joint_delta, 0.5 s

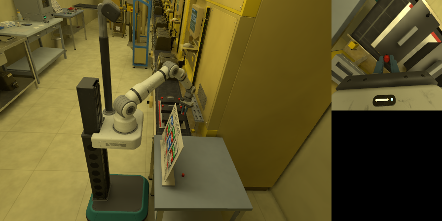R joints -42 61 75 -3 56 -8, 519 396 89, -13 -17 -98, -78 63 0, 17. Torso joints 611. Base. Camera 209 -997 1048, 9 82 -56, 99 -3 10

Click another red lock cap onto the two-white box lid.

R500514495500491501492 B500500500
